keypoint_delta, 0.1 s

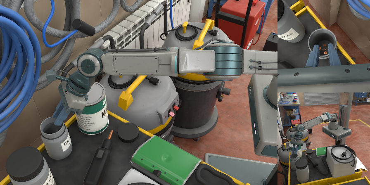R -250 677 562, -55 81 -23, -39 0 92, 20. Camera 1760, 0 71 71, 100 0 0

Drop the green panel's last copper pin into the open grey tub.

R500500500500500500500500500
